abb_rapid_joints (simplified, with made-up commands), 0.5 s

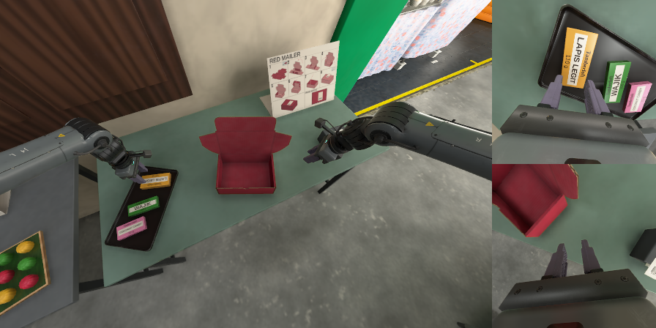R joints 110 51 -123 100 -48 12 -94, 555 -247 180, 21 31 -93, 83 -56 0, 30. L joints 101 53 -128 81 -63 11 -143, 517 442 83, 0 0 -100, -99 -13 0, 44. Torso joints 423. Base. Head 0 62. Camera 224 0 738, 47 0 -88, 0 -100 0
T_ROB_R: MoveAbsJ [110.3,50.5,-123.5,100.0,-48.1,11.9,-94.1], v10, fine, tool0;
T_ROB_R: g_MoveTo 29.9;
T_ROB_L: MoveAbsJ [101.4,52.9,-127.9,81.4,-62.5,11.0,-143.4], v10, fine, tool0;
T_ROB_L: g_MoveTo 43.5;
Set_torso [423.4];
Set_base [0.0,0.0,0.0];
Set_head [0.0,62.0];

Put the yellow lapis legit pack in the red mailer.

T_ROB_L: g_MoveTo 38.7;
Set_base [0.0,0.1,0.0];
